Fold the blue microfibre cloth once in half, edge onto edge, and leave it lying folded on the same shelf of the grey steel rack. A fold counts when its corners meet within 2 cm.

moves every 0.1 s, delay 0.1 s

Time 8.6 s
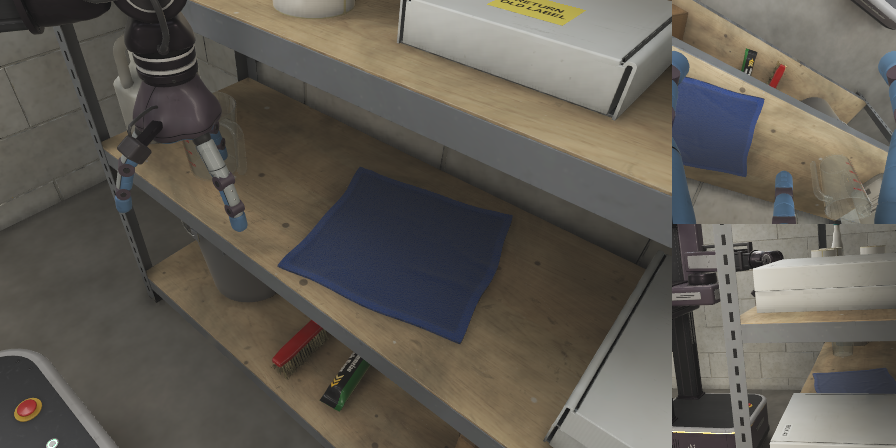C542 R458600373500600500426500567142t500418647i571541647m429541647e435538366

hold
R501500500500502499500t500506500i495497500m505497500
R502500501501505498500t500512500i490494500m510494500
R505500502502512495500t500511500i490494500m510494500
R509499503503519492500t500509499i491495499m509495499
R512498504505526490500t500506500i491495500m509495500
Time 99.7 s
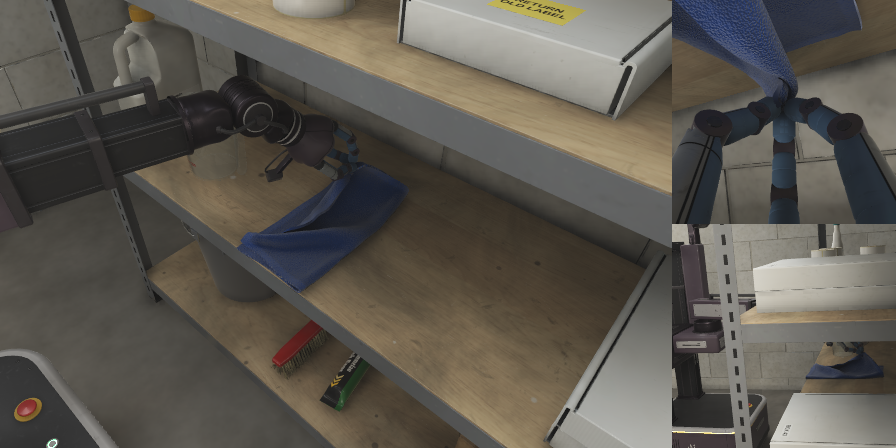C542 R507638446562567541502447585000t500488648i508504649m497502646e448597408

R498509520511519515500
R500511520510519515500
R500511519509518515500
R500511518507516514500
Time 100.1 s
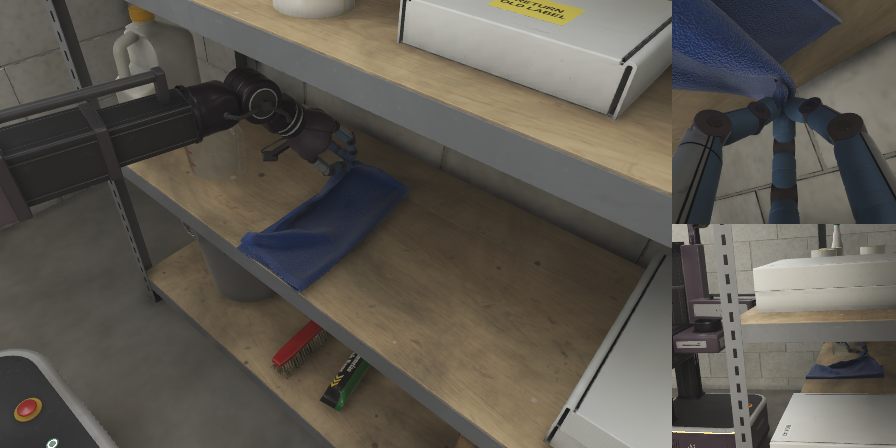C542 R506641452558572537529439574000t500488648i508504649m497502646e450597416

R501509515506513511500
R501507511504510508500
R500504507502506505500
hold
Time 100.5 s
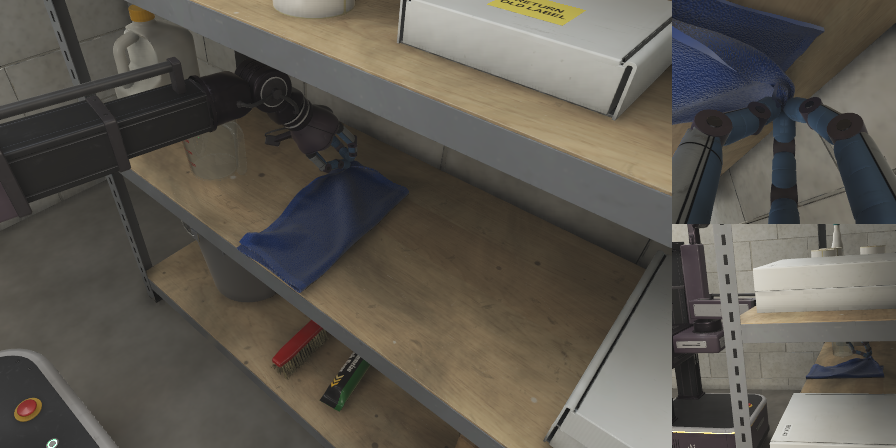C542 R506645457554577533547440564000t500488648i508504649m498502646e453597422

R500501501500501501500
hold
hold
hold
R501500498501500501500
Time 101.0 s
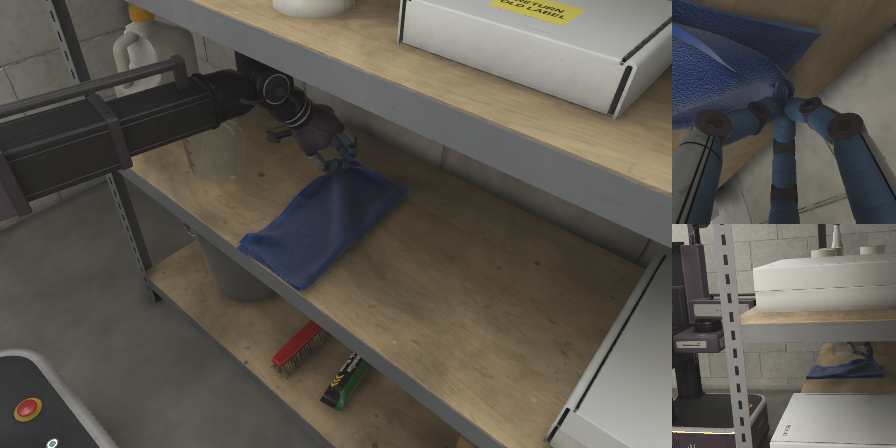C542 R506645457554578532548440564000t500488648i508504649m498502646e453597422

R501501496502500502500
R503503493504500505500
R503504491504499507500i484491490
R504506490505499510500
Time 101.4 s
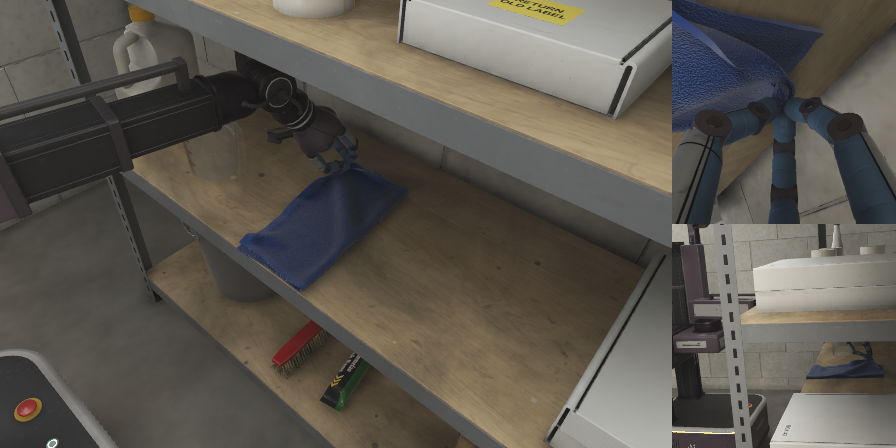C542 R507646455550579535551440562000t500488648i508504649m498502646e455597419

R504507491505499511500
R504509495504499513500
R503510498502499514500
R503512501499500515500
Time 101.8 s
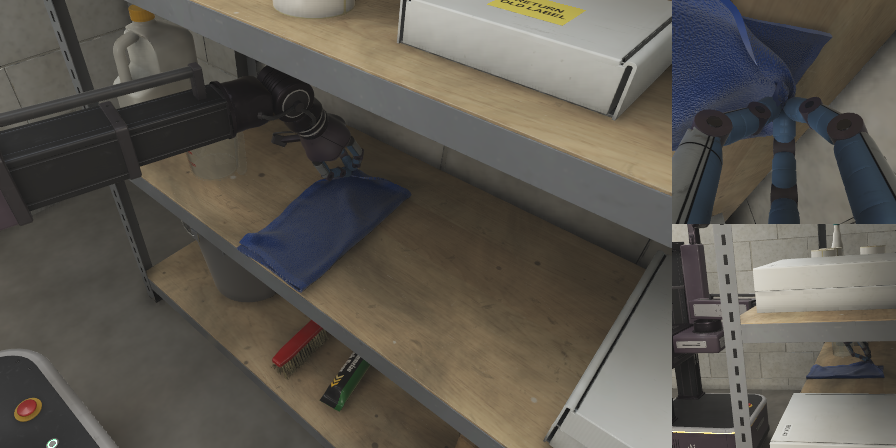C542 R507648453539584539558445560000t500488648i508504649m498502646e463597416

R502512504498500515500
R501512506496501514500
R500511508495501513500
R500510509494501511500
